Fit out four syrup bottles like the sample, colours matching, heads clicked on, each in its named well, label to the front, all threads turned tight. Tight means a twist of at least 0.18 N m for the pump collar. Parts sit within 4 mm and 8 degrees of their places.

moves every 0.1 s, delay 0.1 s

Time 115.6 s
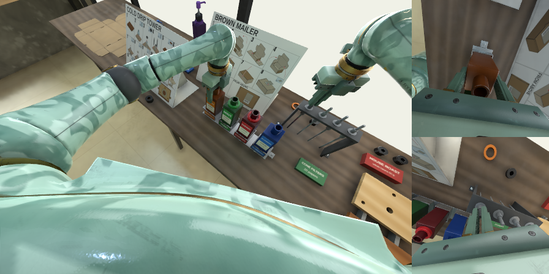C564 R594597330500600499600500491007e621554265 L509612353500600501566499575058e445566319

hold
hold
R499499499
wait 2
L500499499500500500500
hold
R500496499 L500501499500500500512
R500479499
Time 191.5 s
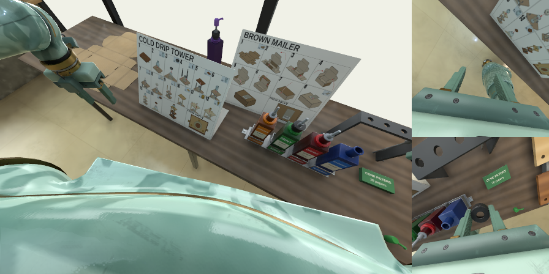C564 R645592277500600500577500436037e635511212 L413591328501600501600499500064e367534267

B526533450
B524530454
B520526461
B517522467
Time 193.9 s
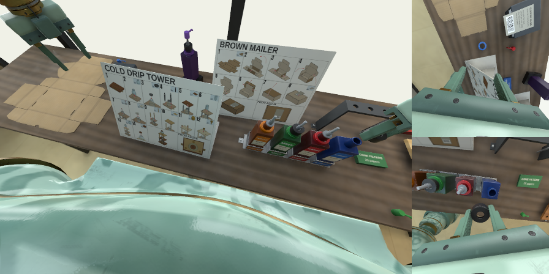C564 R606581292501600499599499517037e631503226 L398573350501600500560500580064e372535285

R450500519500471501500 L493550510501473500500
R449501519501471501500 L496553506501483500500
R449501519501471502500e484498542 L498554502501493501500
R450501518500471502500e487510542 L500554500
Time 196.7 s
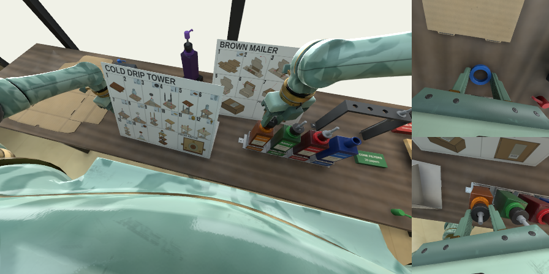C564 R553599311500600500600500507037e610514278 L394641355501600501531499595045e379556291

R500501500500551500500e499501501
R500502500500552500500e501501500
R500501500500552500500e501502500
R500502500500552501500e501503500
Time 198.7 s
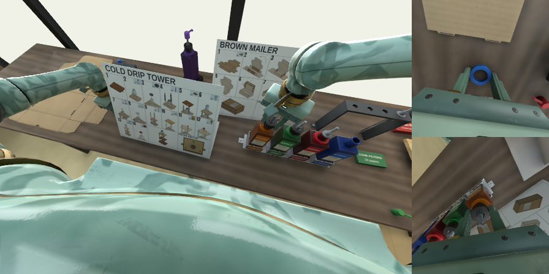C564 R553600311501600500428501569037e610515279 L394641355501600501531499595045e379556291

R500502500500548501500e500501500
R500502500500529500500
R500502500500510500500
hold
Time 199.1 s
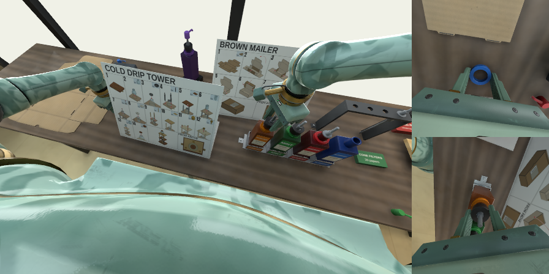C564 R553600311501600499476501597037e610515279 L394641355501600501531499595045e379556291

hold
R500502500500500500511 L500487500
L500471499
L498460496
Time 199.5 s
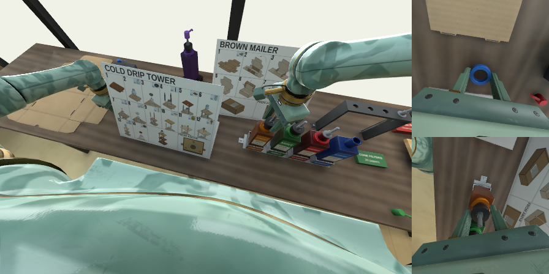C564 R553601311501600499477501597048e610515278 L394635355501600501531499595045e377552289

R500500499501496500500 L496457491
R500499499501477500500 L492460485
R500499499500456500500 L488465479
R500499500500448500500 L485475472
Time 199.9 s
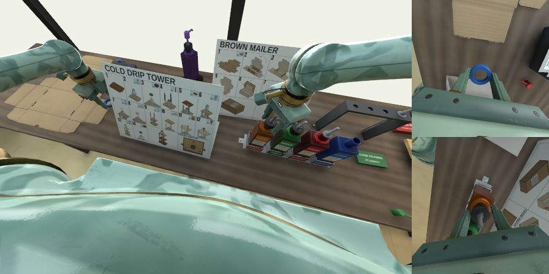C564 R553601311501600500445500584048e611516278 L391617349501600501531498595045e371543281

R499499500500447500500 L484485468
R500499499500446500500e500501500 L485493470
R500499500500446500500 L487498476
R500499500500446500500e500500500 L493500486
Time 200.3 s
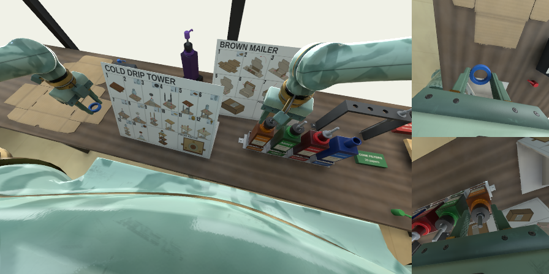C564 R553600311500600500401500516048e612518278 L384613336501600501531498595045e366535270

R500500500500447500500e498498501 L498500496
R500499500500447499500
R500499500500446499500e499499501 L500499500
R500500499500447500500
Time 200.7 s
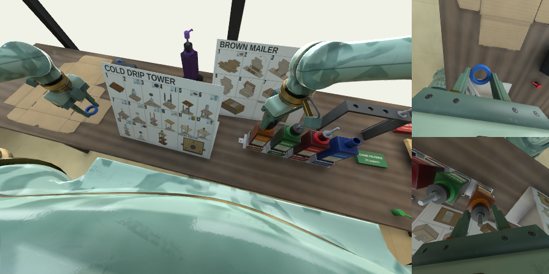C564 R553600311500600500415500447048e611517278 L384613335501600501531499595045e366534269

R500500499500447500500e500499500
R500500499500446500500
R500499500500446500500e500500500
R500499500500446500500e498498501
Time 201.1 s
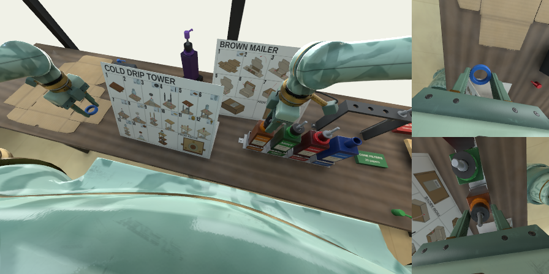C564 R553600310500600499481499402048e611517278 L384613335501600501531499595045e366534269

R500499500500447500500
R500500499500447500500e500499500
R500500499501447500500 L500499500500501500500
R500500500501446500500e500499500
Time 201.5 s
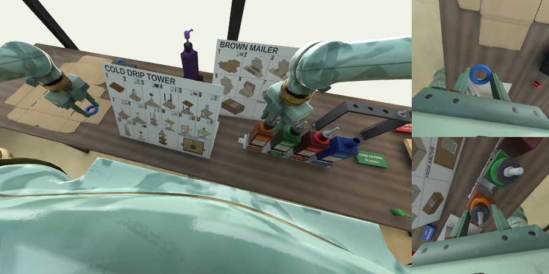C564 R553600311500600499559500419048e611517278 L384613335501600501532499595045e366534269

R501500500500446500500
R500499500500446500500e500499500
R500500499500446500500e498498501
R500500499500447500500e500500500
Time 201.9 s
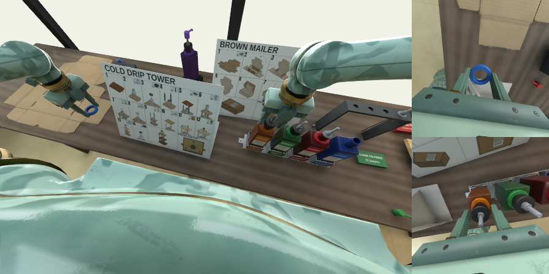C564 R553600311500600499599500489048e611517278 L384613335501600501532499595045e366534269

R500500499500447500500e500499500
R500499500501447500500
R500499500501446500500e500500500
R501500500500446500500e499497500
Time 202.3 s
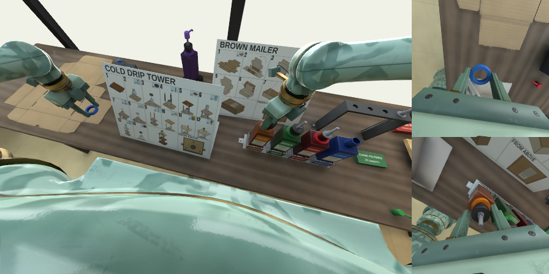C564 R553600311500600500569500573048e611517278 L384613335501600501532499595045e366534269

R500500500500450500500
R500500499500469500500
hold
R500499500500499500500
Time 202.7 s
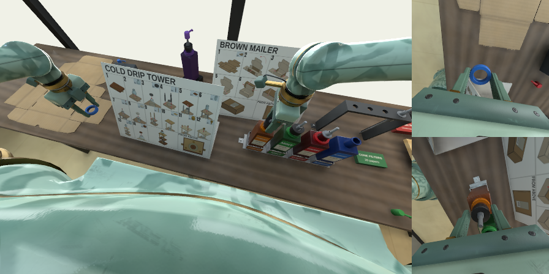C564 R553600311500600499527500596048e612518278 L384613335501600501532499595045e366534269

hold
hold
hold
R500500500500500500486
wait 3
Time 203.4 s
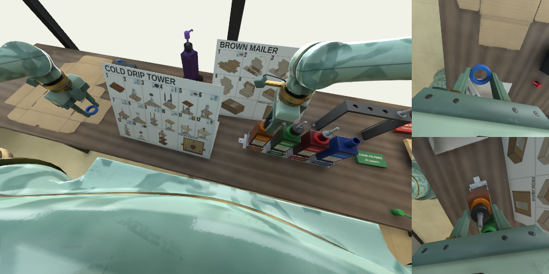C564 R553600311500600499527501596048e611518278 L384613335501600501532499595045e366534269

hold
hold
R500499499500512500500
R500500499500534500496
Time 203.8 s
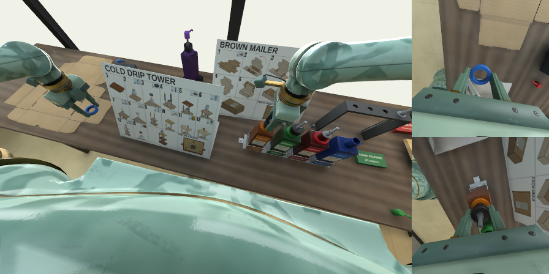C564 R553600311500600499529501596037e611518278 L384613335501600501532499595045e366534269

R500500499500549500500e498492500
R500500499500554500500e500499500
R500500499500553500500e500500500
R500500499500553500500e500499500
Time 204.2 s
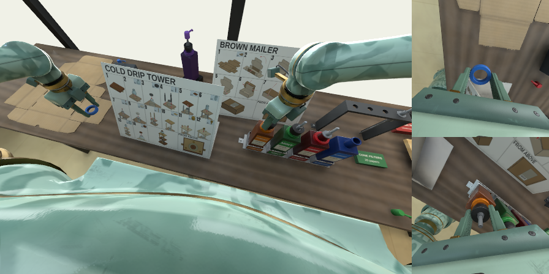C564 R553600311500600500586500551037e610515278 L384613335501600501532499595045e366534269

R500500499500553500500e501502500
R500500500500554500500e502503500
R500500500500554500500e499501501
R500500500500554500500e500499500
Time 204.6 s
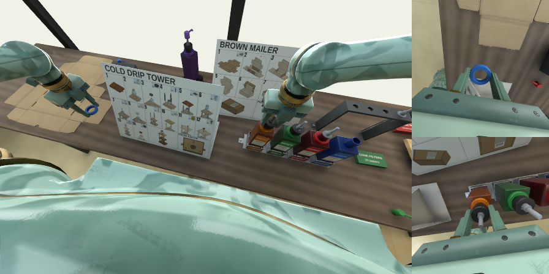C564 R553600311500600499596499472037e610516278 L384613335501600501532499595045e366534269

R500500500500553500500e500499500
R500500500500554500500e501501500
R500500500500554500500e501501500
R500500499500554500500e500500500
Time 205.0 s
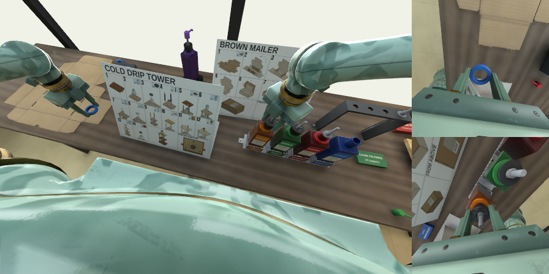C564 R553600311500600499545499411037e610516278 L384613335501600501532499595045e366534269

R500500499500554500500e500500500
R500500500500554500500e501501500
R500500500500553500500e500500500
R500500500500554500500e500499500
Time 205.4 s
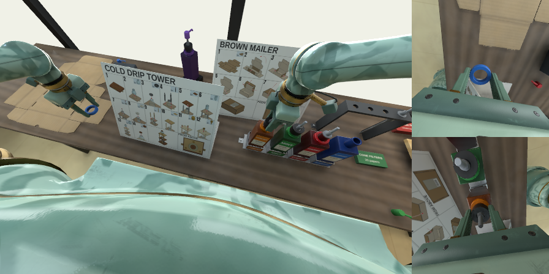C564 R553600311500600499465499407037e610516278 L384613335501600501532499595045e366534269

R500500500500554500500e501501500
R500500500500553500500e501501500
R501500500500553500500e500501500
R501500500500554500500e501499499
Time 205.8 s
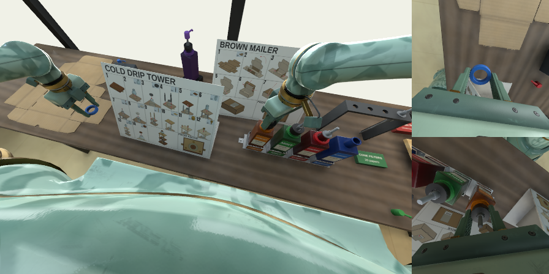C564 R553601311500600499404500472037e610516278 L384613335501600501532499595045e366534269

R501500500500554500500e499498500
R501500500500554499500e501500500
R501500499500554499500e501502500
R501500499500554500500e501499499
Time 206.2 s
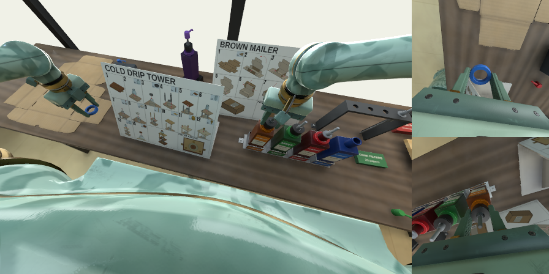C564 R553601311500600499410500543037e610516278 L384613335501600501532499595045e366534269

R501500499500554500500e499498500
R500500500500553500500e499500501
R500500500500541500500e498499501
R501500500500520500500
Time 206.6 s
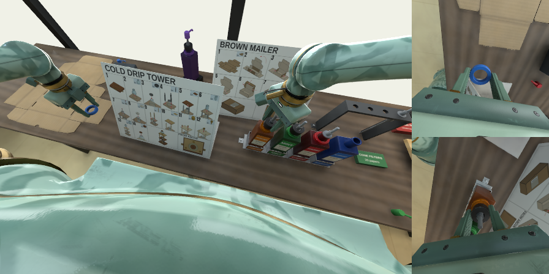C564 R553601311500600500467500595037e611516278 L384613335501600501532499595045e366534269

R501500499
hold
hold
R500500500499500500511
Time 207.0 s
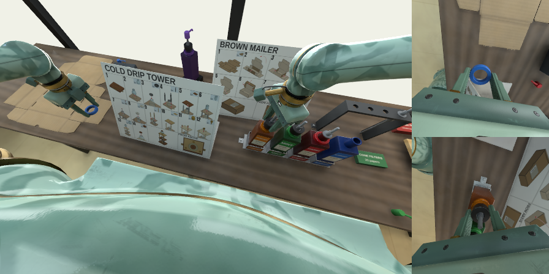C564 R553601311499600500477500597037e610515278 L384613335501600501532499595045e366534269

hold
hold
hold
R500499499500488500500
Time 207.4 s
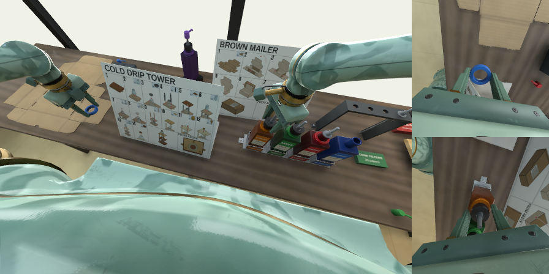C564 R553601311500600499477501597048e610515278 L384613335501600501532499595045e366534269

R500499499500466500500
R500500499500451500500
R501500500500447500500
R500500500500446500500e501502500
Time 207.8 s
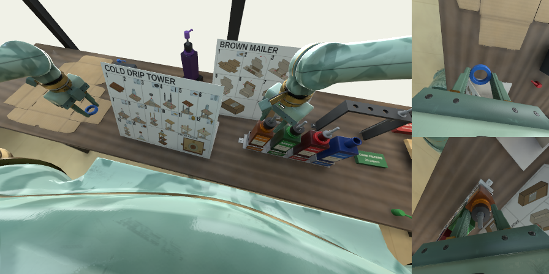C564 R553601311500600499430501571048e611516278 L384613335501600501532499595045e366534269

R500500499500446500500
R500499499500447500500e500499500
R500499500500447500500e498497501
R500499500500447500500
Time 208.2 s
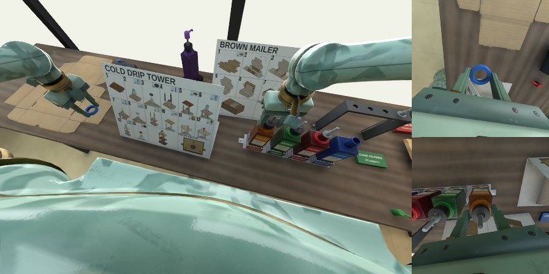C564 R553601311500600499400500496048e611517278 L384613335501600501532499595045e366534269

R500500500500446500500e499500501
R500500499500446500500e500499500
R500499499500447500500e501498499
R500500500500447500500e500499500
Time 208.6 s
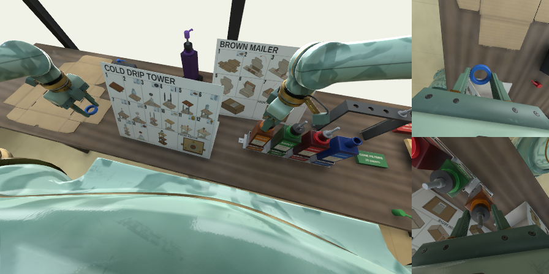C564 R553600310501600499435500424048e611517278 L384613335501600501532499595045e366534269

R500500500500446500500e500499500
R500500499500446500500e502501499
R500499500500447500500e500500500
R501500500500447500500e500500500
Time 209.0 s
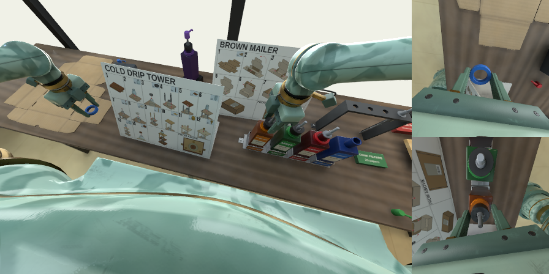C564 R553601310501600499512499401048e611517278 L384613335501600501532499595045e366534269

R500499500500446501500e501500499
R500500499500446501500e501499499
R500500500500447500500
R500500500500446500500e499500501
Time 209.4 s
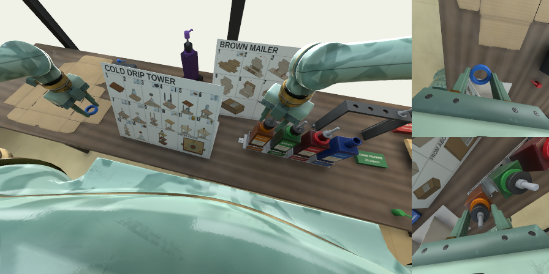C564 R553601311500600499581499441048e611517278 L384613335501600501532499595045e366534269

R500499500501446500500e499498500
R500499499501447500500e501500499
R500500499500447500500e500500500
R501500500500446500500
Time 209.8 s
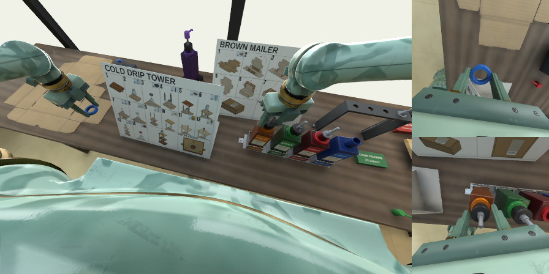C564 R553601311500600499598500520048e611517278 L384613335501600501532499595045e366534269

R501499500500446500500
R500500499500446500500
R499500499500447500500
R500499500500459500500
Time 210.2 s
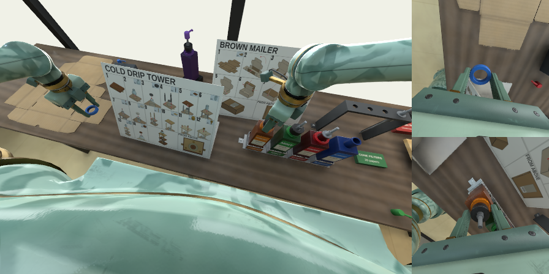C564 R553601311500600499543500590048e611518278 L384613335501600501532499595045e366534269

R500499500500481500500
hold
hold
R500500500500500500486
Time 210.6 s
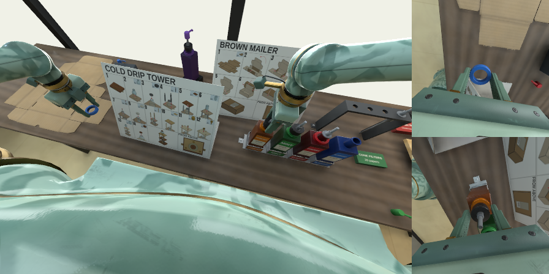C564 R553601311501600499527500596048e611518278 L384613335501600501532499595045e366534269

hold
hold
hold
R500499500500504500496
R500500500500523501500
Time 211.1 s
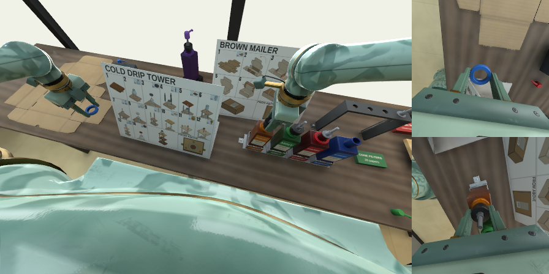C564 R553601311501600499527501596036e611518278 L384613335501600501532499595045e366534269

R500500499500543500500e498493500
R500500499500552500500e499497500
R500500499500554500500e500499500
R500500500500554500500e500499500
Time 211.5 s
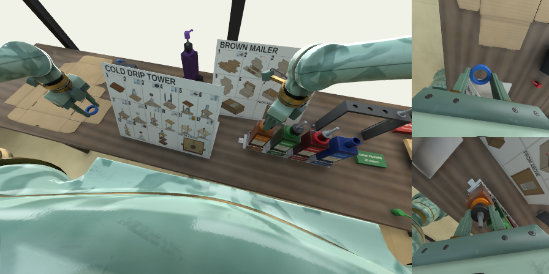C564 R553601311500600499573500568036e610516278 L384613335501600501532499595045e366534269

R500500500500554500500e501501500
R500500500500554500500e501501500
R500500500500554500500e501500500
R500500500500554500500e500500500
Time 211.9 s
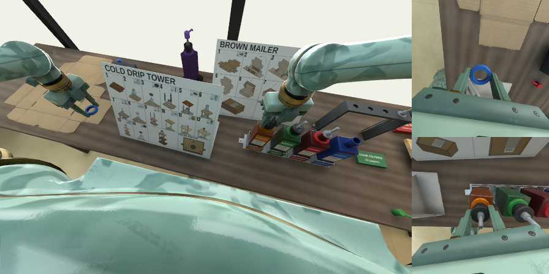C564 R553601311500600499598500482036e610516279 L384613335501600501532499595045e366534269

R500500500500553500500e501500500
R501500500500554501500e501500499
R501500500500554501500e501500499
R500500500500553500500e500500500
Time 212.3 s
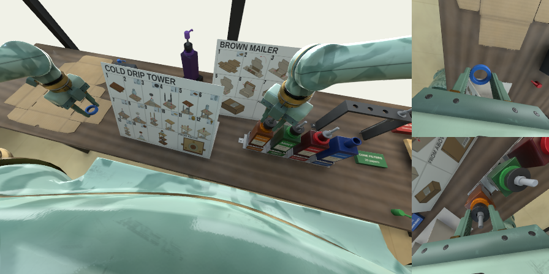C564 R553601311500600499562500421036e610516278 L384613335501600501532499595045e366534269

R500500500500553500500e500499500
R500500500500554500500e500499500
R501500500500554500500e501502500
R501500500500554500500e501502500
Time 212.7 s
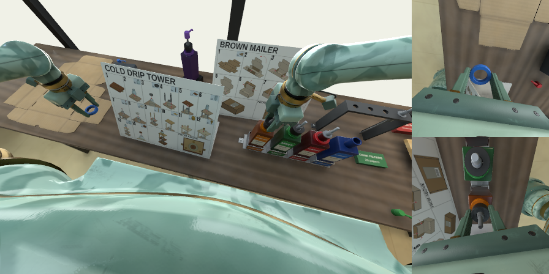C564 R553601311500600499484499401036e610515278 L384613335501600501532499595045e366534269

R501500500500554500500e500500500
R501500499500553500500e500500500
R501500499500554500500e500500500
R500500499500554500500e500500500
